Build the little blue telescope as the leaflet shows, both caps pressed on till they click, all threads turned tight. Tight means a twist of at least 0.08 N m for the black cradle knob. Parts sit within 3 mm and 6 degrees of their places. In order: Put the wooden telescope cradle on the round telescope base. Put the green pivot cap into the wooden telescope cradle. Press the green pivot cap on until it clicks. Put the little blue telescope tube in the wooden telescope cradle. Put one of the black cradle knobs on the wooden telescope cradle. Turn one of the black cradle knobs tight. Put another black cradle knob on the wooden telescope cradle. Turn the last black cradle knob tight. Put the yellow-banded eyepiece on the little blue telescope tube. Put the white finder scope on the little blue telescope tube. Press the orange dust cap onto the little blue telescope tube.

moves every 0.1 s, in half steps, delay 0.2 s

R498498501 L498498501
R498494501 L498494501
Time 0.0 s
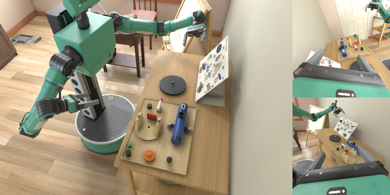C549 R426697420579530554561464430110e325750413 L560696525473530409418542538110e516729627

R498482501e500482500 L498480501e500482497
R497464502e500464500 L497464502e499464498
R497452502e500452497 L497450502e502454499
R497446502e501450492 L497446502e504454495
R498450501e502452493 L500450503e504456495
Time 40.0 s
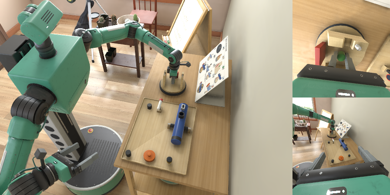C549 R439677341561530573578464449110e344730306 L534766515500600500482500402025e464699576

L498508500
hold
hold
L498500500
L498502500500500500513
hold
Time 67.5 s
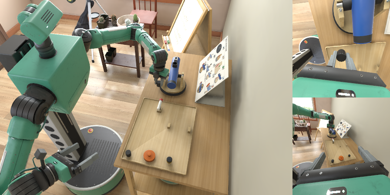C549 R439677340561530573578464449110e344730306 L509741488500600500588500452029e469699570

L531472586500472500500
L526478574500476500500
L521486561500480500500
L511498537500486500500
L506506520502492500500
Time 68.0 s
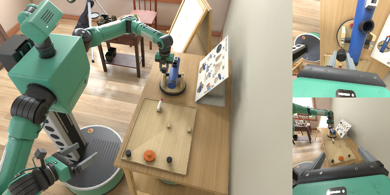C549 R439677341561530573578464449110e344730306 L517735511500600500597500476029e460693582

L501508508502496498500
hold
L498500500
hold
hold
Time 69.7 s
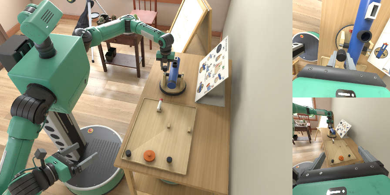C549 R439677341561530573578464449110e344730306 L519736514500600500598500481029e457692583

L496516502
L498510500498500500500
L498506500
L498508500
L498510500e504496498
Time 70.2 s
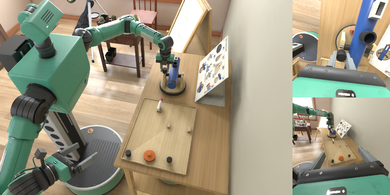C549 R439677341561530573578464449110e344730306 L518741515500600500598500481029e456693584

L498510500
L498508502
L498510500
L498508500
hold
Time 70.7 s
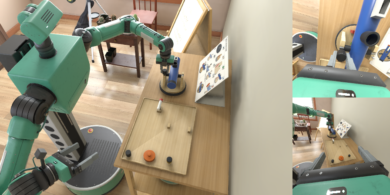C549 R439677341561530573578464449110e344730306 L518743515500600499598500481029e456693584

hold
hold
L498504500500544500500
L498504500500590500500
L498504500500608498500
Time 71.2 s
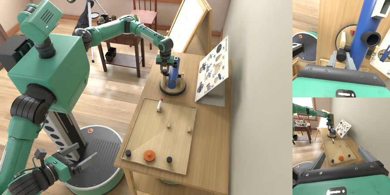C549 R439677341561530573578464449110e344730306 L518744515500600500597500477029e456693584

L498504500500608498500
L498504500500608498500
L498504500500610498500
L498504502498608498500e500492502
L498504502498608498500
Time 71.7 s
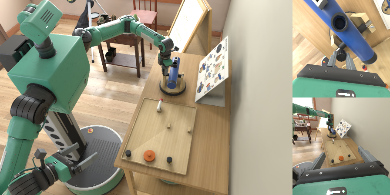C549 R439677341561530573578464449110e344730306 L518744515499600500533501406029e457693584

L498504502500610498500
L498504502498600498500
L498504502498562498500
L498504502500522500500
hold
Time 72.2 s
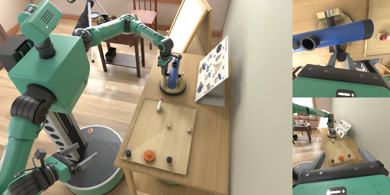C549 R439677340562530573578464449110e344730306 L518744515500600500443500418029e457691584

hold
L498504502500500500510
L498504502500500500509
hold
hold
L496498500500494500500
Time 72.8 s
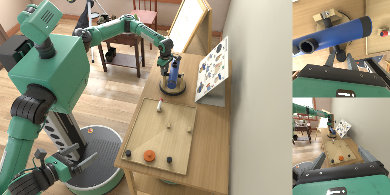C549 R439677341561530573578464449110e344730306 L518745515500600500439500421038e457691584

L498498500500456500500
L498498500500418500500
L498498498500400500500e502500498
L500498498500398500500
L500498500500394500500
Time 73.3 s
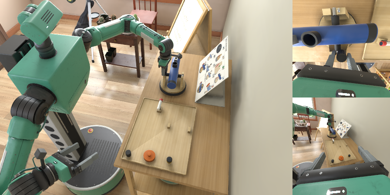C549 R439677341561530573578464449110e344730306 L518745515500600500468500405038e456692584

L498498500500394502500
L498498500500396502500
L498498500500396500500
L498498500500396500500e500502500
L498500502500398500500
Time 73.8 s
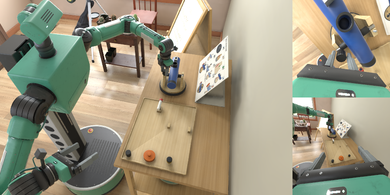C549 R439677341561530573578464449110e343730306 L518745515499600500561500421038e456693584

L500500502500396502500
L498498500500396502500
L498498500500396500500
L498498500500396500500e502502498
L498498502500396502500
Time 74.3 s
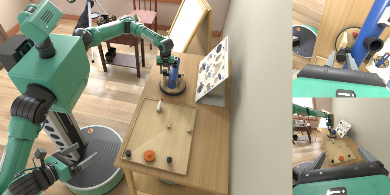C549 R439677341561530573578464449110e344730306 L518745515500600500600500508038e456694584

L500498502500396502500
L500500500500396500500
L498500500500396500500
L496498500500396500500
L498498500500396502500e502502498
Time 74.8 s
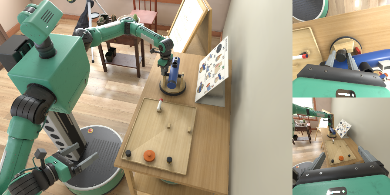C549 R439677341561530573578464449110e344730306 L519745515500600500548500588038e456696584

L498498500500398502500
L498498502500396500500
L496500502500394500500
L498498500500404500500
L498498500500442500500
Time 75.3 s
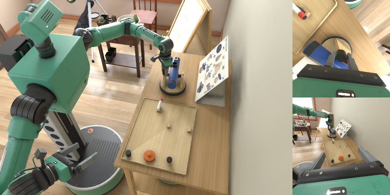C549 R439677341561530573578464449110e343730306 L518745515500600500454500589038e456697583

L500498500500480500500
L498498500500496500500
L498498500500500500496
hold
hold
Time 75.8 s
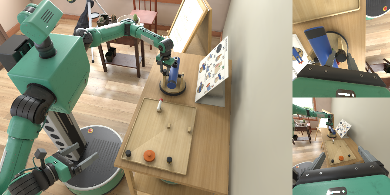C549 R439677341561530573578464449110e343730306 L518745515500600500419500558038e456699583

hold
hold
L498498502500500500496
hold
L498498500500500500496
hold
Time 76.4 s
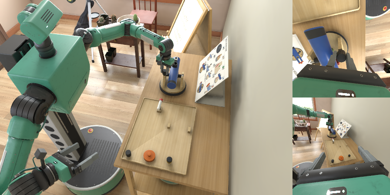C549 R439677341561530573578464449110e343730306 L518744515500600500419500558030e456699583

hold
hold
L498500500500500498496
hold
hold
L498500500498544500500
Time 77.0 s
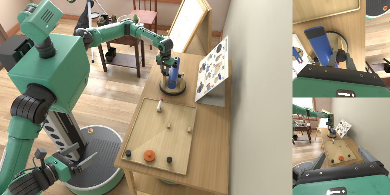C549 R439677341561530573578464449110e343730306 L518744515500600501419500558029e456699583

L498500500498588500500
L498500500500604500500e504488502
L498500500500604498500
L498500500500602498500
L498500500500602500500
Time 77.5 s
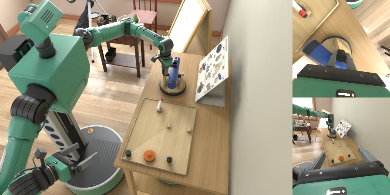C549 R439677341561530573578464449110e344730306 L518744515500600500468500595029e456697583

L498500500500604500500
L498500500500604498500
L498500500498604500500
L498500500500604500500
L498498502500604498500e500492502
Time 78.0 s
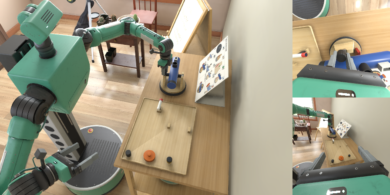C549 R439677341561530573578464449110e344730306 L518745515500600500561500579029e456696584

L498498502500604498500
L498498502500604498500
L498498500500604498500
L498498500500604498500e504490500
L498498500500604498500
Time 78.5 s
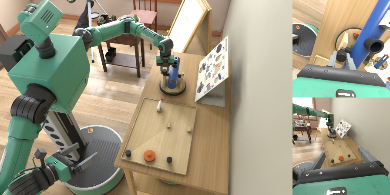C549 R439677341561530573578464449110e344730306 L518745515500600500600500492029e456694584

L498498500500606498500
L500498500500606498500
L500498500498604498500
L500498500498604498500
L498498502500604498500
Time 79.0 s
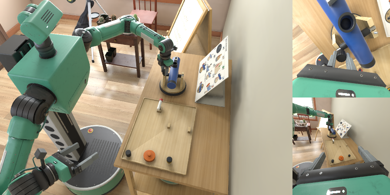C549 R439677341561530573578464449110e344730306 L518745515499600500548501412029e457693584

L498498502500604498500
L498498500500604498500e502492500
L500498500500594500500
L500498500498560500500
hold
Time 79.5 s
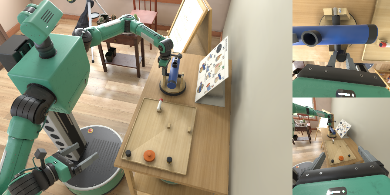C549 R439677341561530573578464449110e344730306 L518745515500600501454500411029e457692584

hold
hold
L498498500500500500510
L498498500500500500509
hold
hold
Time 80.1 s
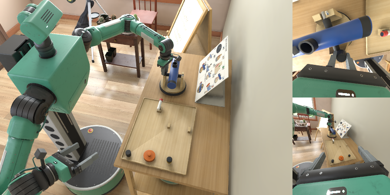C549 R439677341561530573578464449110e344730306 L518745515500600501439500421032e457691584

L498500502500476500500
L498498502500434500500
L498498500500406500500
L498498500500396500500
L498498500500396500500e500502500
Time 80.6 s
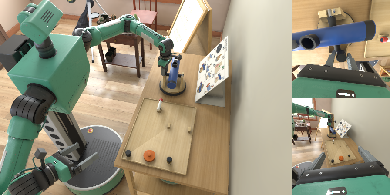C549 R439677341561530573578464449110e344730306 L518745515500600500458500409038e457692584

L498498500500396500500
L498498500500396500500
L498500500500396502500
L498498500500394502500e502504498
L498498500500396500500
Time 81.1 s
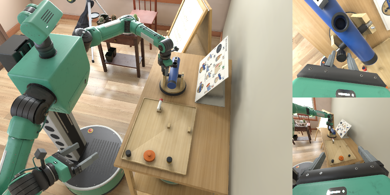C549 R439677341561530573578464449110e344730306 L518745515500600500552500415038e456693584

L498498502500396500500
L498498502500396502500
L498498500500396502500
L498500500500396500500e502500498
L500500500500396500500
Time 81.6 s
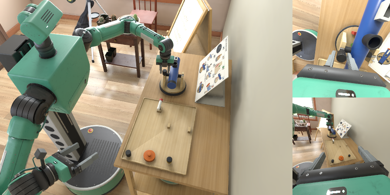C549 R439677341561530573578464449110e344730306 L518744515500600500600500497038e456694584

L498498500500396500500
L498498500500396502500
L498498500500398502500
L498498500500396500500
L498498500500396500500
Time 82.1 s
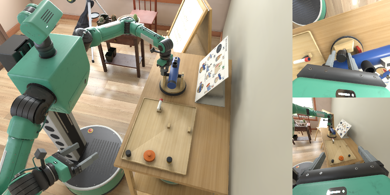C549 R439677341561530573578464449110e343730306 L518745515500600500557500582038e456696584

L498498502500396500500e502502498
L498498502500394500500
L498498502500396500500
L498500500500396502500
L500498500500420500500
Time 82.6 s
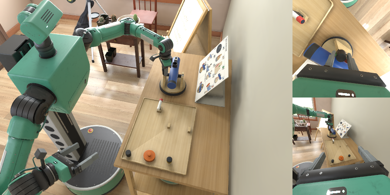C549 R439677341561530573578464449110e343730306 L518744515501600500462500593038e456697583

L498498500500462500500
hold
hold
L498500500500500500496
hold
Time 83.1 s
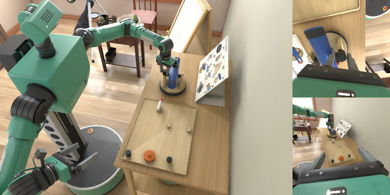C549 R439677341561530573578464449110e343730306 L518744515500600501419500558038e456699583

L498498502500500500496
hold
L498498500500500500496
L498498500
L498498500500500498496
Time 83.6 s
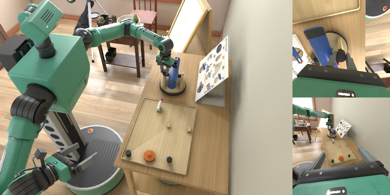C549 R439677341561530573578464449110e343730306 L518745515500600501419500558031e456699583

hold
hold
hold
L498498500498544500500
L498498500498588500500e502490502
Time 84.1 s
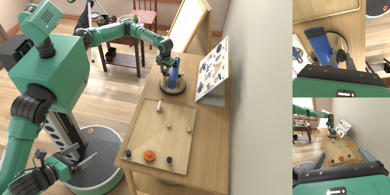C549 R439677341561530573578464449110e343730306 L518745515500600501419500558029e456699583

L498498500500604500500
L498498500500604498500
L498498500500604498500
L498498500500604498500
L498498500500602500500
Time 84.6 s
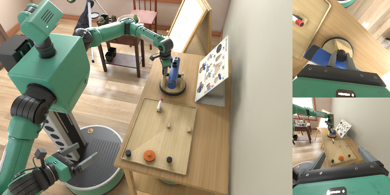C549 R439677341561530573578464449110e344730306 L518745515500600500488500599029e456697583

L498498500500602500500e502490502
L498498500498604498500
L498498500500604498500
L498498500500606498500
L498498500500604500500
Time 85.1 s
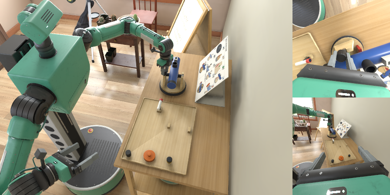C549 R439677341561530573578464449110e344730306 L518745515500600500576500566029e456695584

L498498500500604500500
L498498500500604498500
L498498500500606498500e504490500
L498498500500606498500
L498498500500604498500
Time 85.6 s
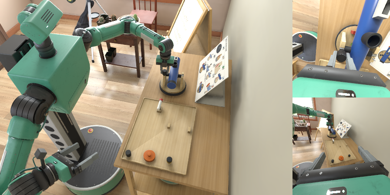C549 R439677341561530573578464449110e344730306 L518745515500600500596500473029e456694584

L498498500500604498500
L498498500498604498500
L498498500498604500500
L498498500500604498500
L498498500500604498500e504488500
